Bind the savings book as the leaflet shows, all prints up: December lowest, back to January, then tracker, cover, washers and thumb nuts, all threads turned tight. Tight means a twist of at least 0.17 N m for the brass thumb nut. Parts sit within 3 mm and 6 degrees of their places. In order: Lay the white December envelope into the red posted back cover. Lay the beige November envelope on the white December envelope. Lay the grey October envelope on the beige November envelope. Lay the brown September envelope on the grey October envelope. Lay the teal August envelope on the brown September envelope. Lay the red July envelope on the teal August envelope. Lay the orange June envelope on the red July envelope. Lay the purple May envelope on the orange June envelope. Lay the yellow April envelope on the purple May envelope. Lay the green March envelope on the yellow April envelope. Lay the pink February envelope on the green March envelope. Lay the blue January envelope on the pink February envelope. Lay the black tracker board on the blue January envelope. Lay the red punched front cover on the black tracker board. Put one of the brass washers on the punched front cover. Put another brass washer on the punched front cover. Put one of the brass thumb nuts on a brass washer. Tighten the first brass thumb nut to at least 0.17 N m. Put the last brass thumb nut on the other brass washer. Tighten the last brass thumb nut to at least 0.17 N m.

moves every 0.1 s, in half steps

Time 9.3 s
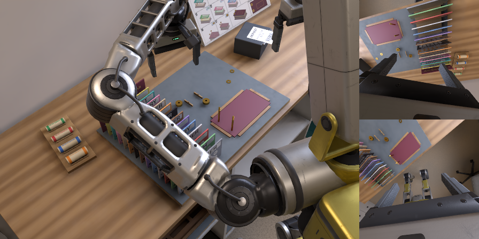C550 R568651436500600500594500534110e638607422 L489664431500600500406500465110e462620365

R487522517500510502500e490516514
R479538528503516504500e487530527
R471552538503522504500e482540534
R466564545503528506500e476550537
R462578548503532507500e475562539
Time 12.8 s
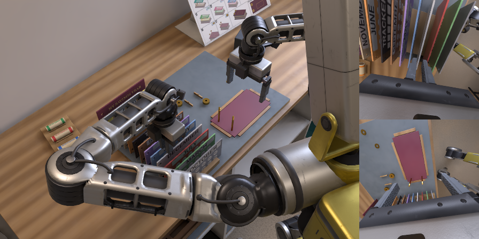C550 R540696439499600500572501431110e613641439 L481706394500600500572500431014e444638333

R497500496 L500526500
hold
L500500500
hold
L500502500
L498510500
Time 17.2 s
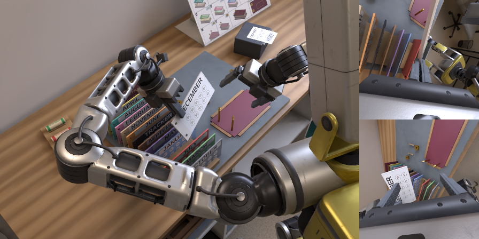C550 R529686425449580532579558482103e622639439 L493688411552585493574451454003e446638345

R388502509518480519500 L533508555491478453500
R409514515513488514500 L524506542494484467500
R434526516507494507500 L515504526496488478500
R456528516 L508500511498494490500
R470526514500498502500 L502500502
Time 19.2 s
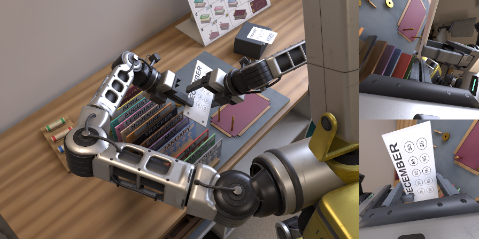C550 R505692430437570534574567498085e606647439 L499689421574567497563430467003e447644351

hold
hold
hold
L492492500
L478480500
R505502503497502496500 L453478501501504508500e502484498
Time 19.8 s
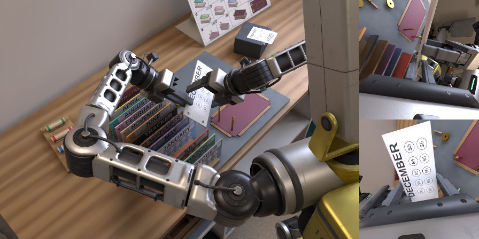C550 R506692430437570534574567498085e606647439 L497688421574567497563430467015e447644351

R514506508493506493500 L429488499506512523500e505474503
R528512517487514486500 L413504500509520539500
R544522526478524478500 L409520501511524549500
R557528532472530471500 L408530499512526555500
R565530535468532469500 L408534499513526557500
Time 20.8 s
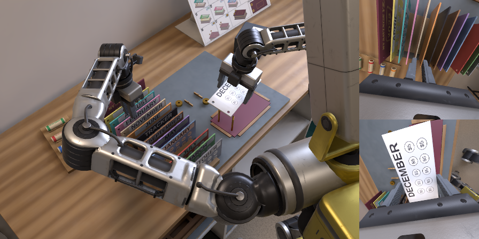C550 R533705444490599509578514439085e611647440 L454700421503600499573497431015e448637350

R538534517482520481500 L490570500
R520536510490510490500 L498564500
R509536504495504495500 L500552500
R502528502 L500532500
L500514500
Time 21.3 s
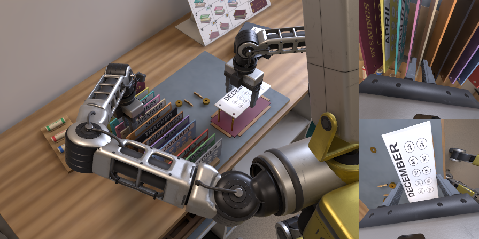C550 R539713447500600500572499431085e610652440 L452715421500600499572499430015e447642352

hold
hold
L500500500502500502485
hold
L500500500500500500500
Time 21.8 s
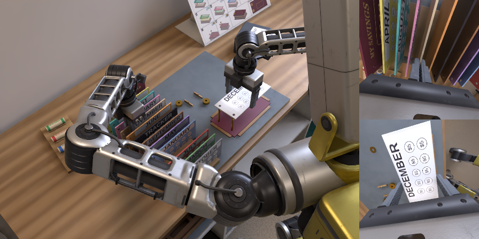C550 R539714447500600500572500431085e610652440 L452715421499600500572501430003e447642352

hold
L500496500
R500500500500502500500 L502480500
R500502498 L504456501
R500508498 L502420502
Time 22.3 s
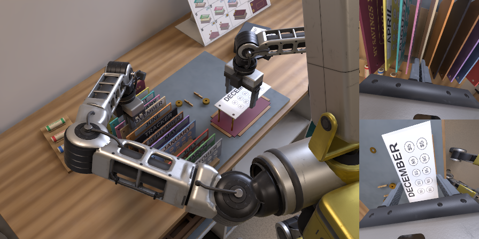C550 R539714447500600500572500430085e610652440 L453711421500600500572500430003e447640351

R500516498 L500398500
R500528500 L500410498500500500500
R500536500 L500440500e506474497
R498542500 L500472500
R500542500
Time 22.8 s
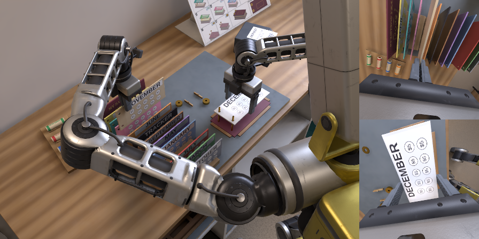C550 R539722447500600500572500430085e610656440 L453692421500600500572500430003e448634349

R500542500 L500500500
R500540502
R500532500
R500520500
R500508500
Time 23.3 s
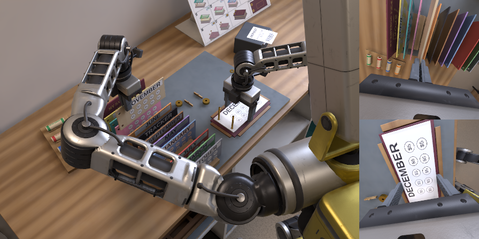C550 R539731447500600500572500430085e609661439 L453692421500600500572500430003e448634349

hold
R500500500
hold
R500500498500500500518
hold
R500500500
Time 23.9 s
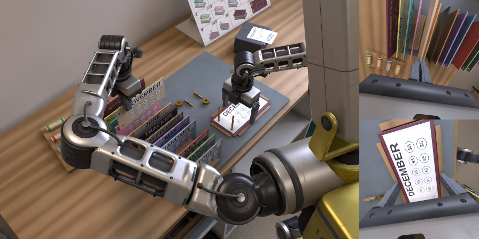C550 R539732447500600500572500430103e609661439 L453692421500600500572500430003e448634349

hold
R500496500
R500480500
R500458498502500502500 L500498500
R503430483510492510500 L502484500
R506406464520480519500e548440507 L508470500499498496500e502496498
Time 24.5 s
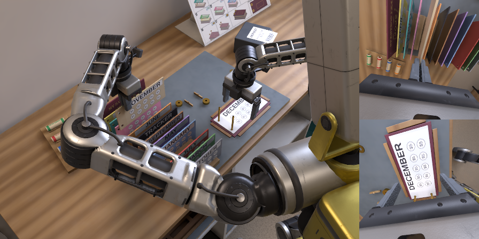C550 R539723445497600503573504432103e612656440 L453691421500600500572500430003e448633349

R507394448527472525500 L538470499497492482500e505492505
R507392438530468531500 L571480497491484465500
R506394432533466533500 L593496497487478454500
R496398436535466532500 L605508497486474446500
R460416450533466533500 L608512498487472443500
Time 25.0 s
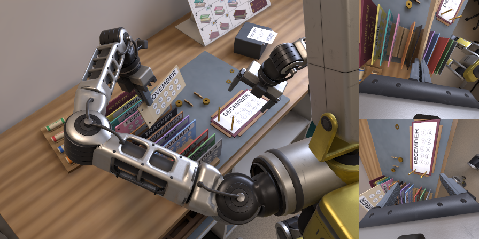C550 R540694429465590527582543463103e626641440 L472687421532594494577470443003e449635352

R421440468530466531500 L606512501487472443500
R390470488527470525500 L600510502488474447500e492532500
R379492504522478522500 L590508501489478451500e493528497
R397512513515484515500 L567504500491484463500e495522495
R424526518508490509500 L540504499494488477500
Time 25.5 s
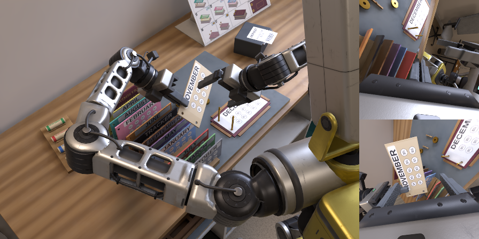C550 R514687426440572534576565495103e612642439 L497689420571570496565433465003e447643352

R448530518503496506500 L518500501
R466530514 L506500501
R483520509
hold
hold
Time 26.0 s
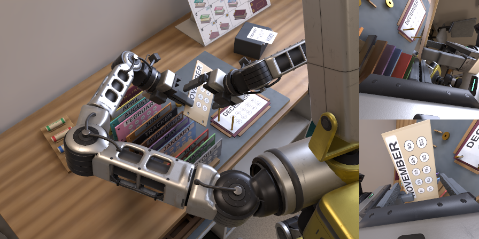C550 R505692429437570534574567497103e606646439 L499689421574567497563430467003e447644351

hold
R500502502502500500460
R502502500502500500460
R502500500500500500460
R500500500500500500490
R500500500500500500490
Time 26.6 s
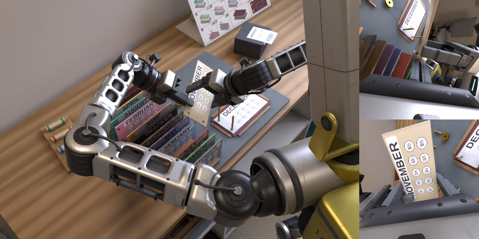C550 R505692430437570534574567498085e606646439 L499689421574567497563430467003e447644352

R500500500500500500490
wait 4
L500500500502500498512
hold
L500500500500500500500
hold
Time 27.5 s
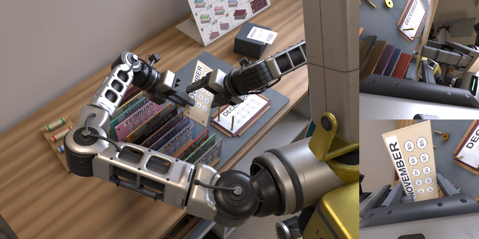C550 R505692430437570534574567498085e606646439 L499689421574567497562429467015e447644351

L494494499
L482484499
R504502501498500498500 L471480489501504508500
R511504504495504495500 L471484467502510522500
R523510512490512490500 L481496442504516534500
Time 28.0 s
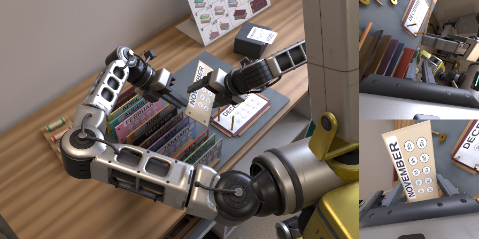C550 R507693430440573534576565494085e606646439 L493686416566575495568437462015e446642349

R534516520483518483500 L495514428504522544500
R546522528477524476500 L503526420503524548500
R555526532472528473500 L505528420503526550500e498478466
R559526532472530471500 L505528420505526550500e501478471
R561526531472530471500 L506526422505526550500
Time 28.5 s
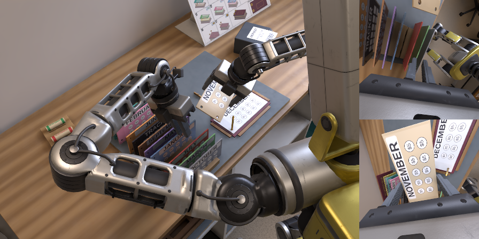C550 R521700438467591526583541462085e609645439 L494693394524596489578474443015e445636338

R560526529470530471500 L504524424503524550500
R560526529470532469500 L505524428503524546500
R556524528472530471500 L503536442503520536500
R550524525475526474500 L502556465502512522500
R540526519482520479500 L501566486e500512520
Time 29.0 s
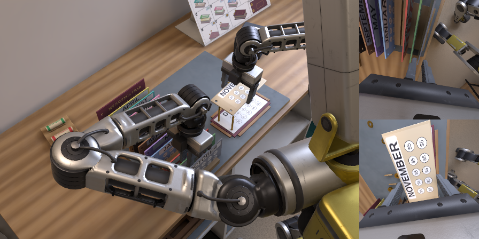C550 R536706445496600505574507434085e610648440 L495704380490599491571501430015e446635339

R527532513487512486500 L501566496
R514536508495508493500 L500556498500500500500
R505534503 L500544500
R500522500500500500500 L500528500
R500510500 L500512500
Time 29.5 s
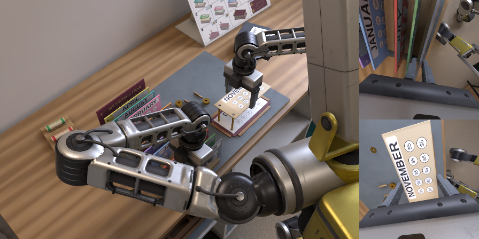C550 R539714446501600501572500430085e610652440 L495716379490599490571501430015e446639343

R500502500
hold
hold
L500500500500500500485
hold
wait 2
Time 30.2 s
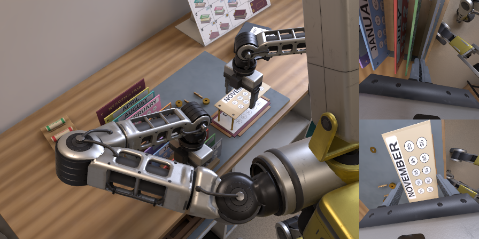C550 R539714446501600501572500430085e610652440 L495716379490599491571501430003e445639343

R500504500 L500488500
R500510500 L500468500498500500500
R500520500 L500438500
R500530500 L500406500e505462475
R500538500 L502402500e508460478
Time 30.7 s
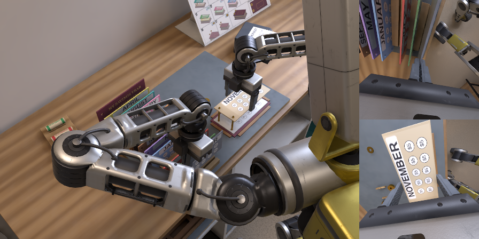C550 R539718447501600501572500430085e610654440 L495703379490599490571500430003e446634340

R500542500 L502424500e505472485
R500542500 L500456500e502484491
R500540500
R500534500
R498524500 L500500500
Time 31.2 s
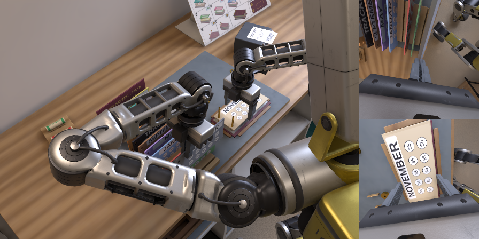C550 R539729447501600501572500430085e609659440 L495692379490599490571500430003e447630338

R500514500
hold
hold
hold
R498500500500500500518
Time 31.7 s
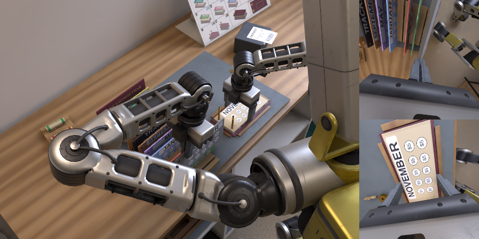C550 R539731447501600501572500430085e609660439 L495692379490599490571500430003e447630338

hold
R500500498
hold
R500490500
R500472500
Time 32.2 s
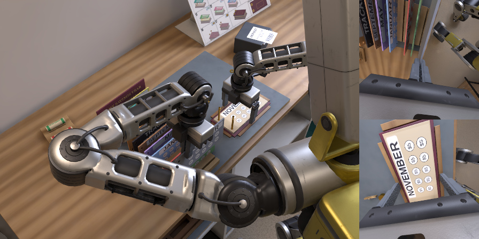C550 R539730446501600501572500430103e608660439 L495692379490599490571500430003e447630338

R502444489505494505500 L500492500
R505416473515484515500e540446507 L500476502500498498500e502498498
R506398456523476524500 L501470518498494488500e501496496
R507394442528470529500 L504476544493486473500
R506396436533466533500 L507488570490480459500
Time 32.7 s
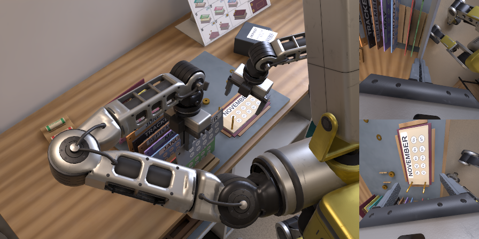C550 R540708437483597516580523445103e620647441 L495687384500599487575491434003e447630338

R504396434533464533500 L510502586488476449500
R479408443533466533500 L509512594488474445500
R438430461532468531500 L508514596488474445500
R403458482528470527500 L507512594488474447500
R382482500523474524500 L507510590491474451500e510530553
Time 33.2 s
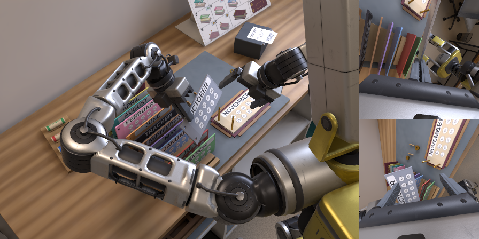C550 R528686425449580533580558483103e621639439 L498688408550584481572447456003e448638351

R388504509518480519500 L506508574492480459500
R411520515512488512500 L505506548495486472500
R438528518505494507500 L505502526497492484500
R458530516 L502500510
R476526513500498502500 L500500502
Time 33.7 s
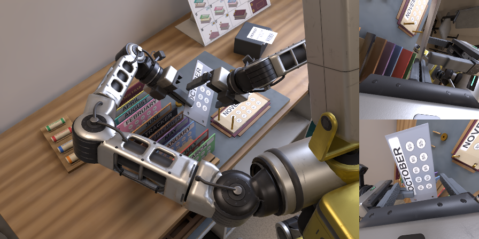C550 R507691429438571534574567497103e607645439 L499690420570569484562429466003e450643358

hold
R498504500500500500500
hold
hold
R500500500500500500460
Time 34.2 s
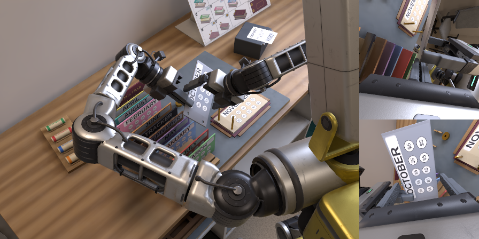C550 R505692429437570534574567498103e606647439 L499690420570570484562429466003e450643358

R500500500500500500460
R500500500500500500460
R500500500500500500490
R500500500500500500490
R500500500500500500490
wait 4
L500500500500500500512
hold
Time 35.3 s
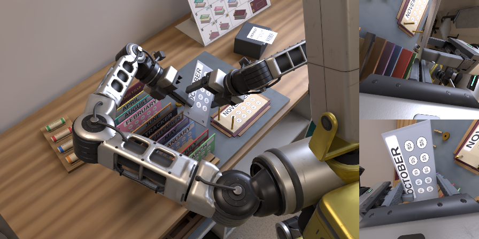C550 R505692429437570534574567498085e606647439 L499690420570570484562430466015e450643358

hold
hold
L494492499
L480480500
R505502503498504498500 L460478495503504507500
R514506508493508493500 L441488487508510523500
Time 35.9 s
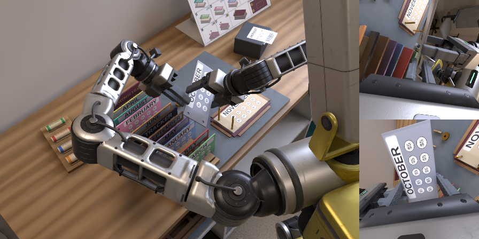C550 R506693430438571534574567497085e606647439 L494687420568571484564431465015e449641357

R528512517485514486500 L435504478515516536500
R544520526478522478500 L438520471519520545500
R557528532472528473500 L439530469520524551500
R565530535467532467500 L439532469520524551500e492480459
R570530536467534465500 L442532470519522549500
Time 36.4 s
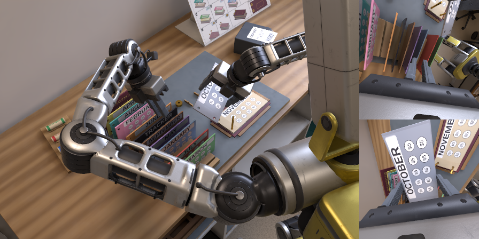C550 R518699437462588527582546467085e609646439 L477692413531594489576468443015e447636348

R570530536467534465500 L442530470519522549500
R567528532467534467500 L453538476516518540500
R563526531467532467500 L469556485511512526500
R554530527472526473500e498506500 L484568493505506513500
R538536517482518481500 L493568497
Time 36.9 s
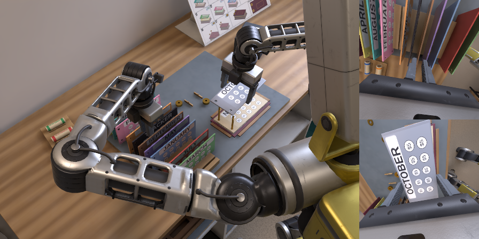C550 R534705444493600507576510436085e611648440 L467703407501600499572499431015e445639340

R522536510490512490500 L500560500
R509536504 L500550500
R502528502500502498500 L500532500502500500500
hold
L500502500
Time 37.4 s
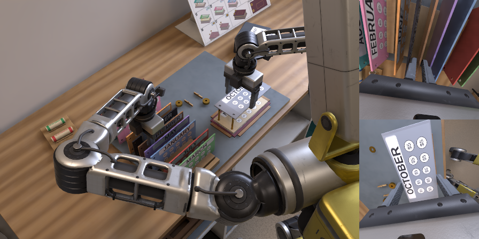C550 R539714446500600500572500430085e610651440 L467716407500600500572500430015e444642341

hold
hold
L500500500500500500485
hold
hold
hold
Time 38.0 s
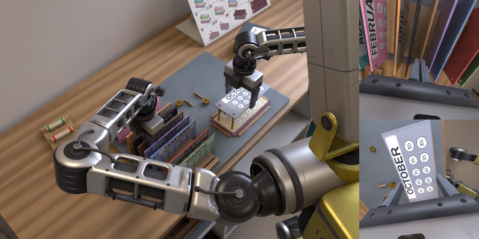C550 R539714446500600500572500430085e610651440 L467716407500600500572500430003e444642341

R500506500 L502488500
R500514500 L502468502500502500500
R500528500 L500438502e503478493
R500540498 L500406502e504468489
R500548498 L500402500e507466493
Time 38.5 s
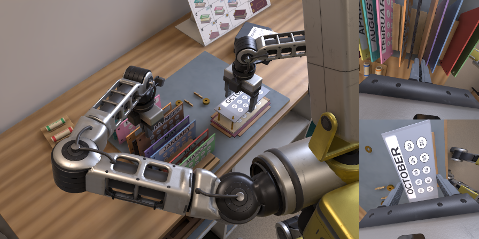C550 R539718446500600500572500430085e610654440 L467706408500600500571500430003e445638340

R498550500 L500424500498500500500
R500544500 L500456500
R500532498
R500518498 L500498500
hold
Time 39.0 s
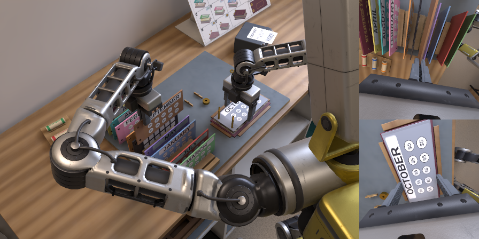C550 R538729446500600500572500430085e609659440 L467692408500600499571500430003e446635339

hold
hold
R500500500500500500518
hold
hold
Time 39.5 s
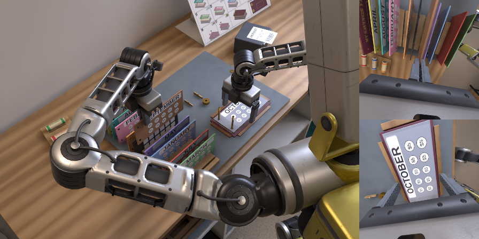C550 R538730446500600500572500430103e609659440 L467692408500600499571500430003e446635339

hold
R500490500
R500472500
R502446489505494507500 L500490500
R504420469515482515500 L502476500
R508402454525474524500 L517470505498494490500
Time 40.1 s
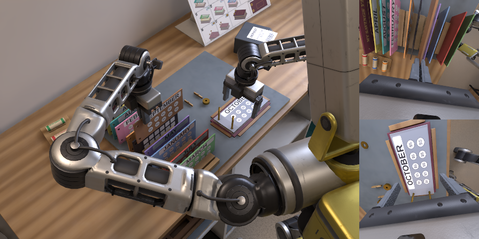C550 R539719443494600505576508435103e613653440 L467690408500600499571500430003e446634339

R508394444530470529500 L539474515495486472500
R507396438533468533500 L557488522490480457500
R502396435533466533500 L570502528488476449500
R478410445533466533500 L575510529488474445500
R438434463532468531500e479474496 L575512531487472443500
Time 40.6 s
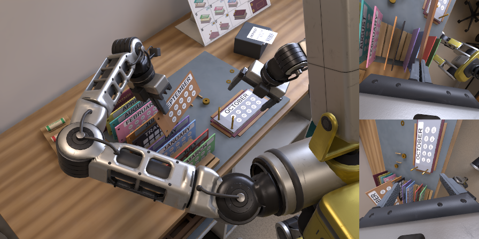C550 R538691427461588528582547468103e627641440 L483687413538592494576465446003e447636346

R403460482528470527500e449488499 L571512531488474445500
R382482500523474524500 L566510528488476449500
R388504511518482519500 L553506525490480459500
R411522515512488512500 L536504518493486473500
R438530516 L518502509497492484500
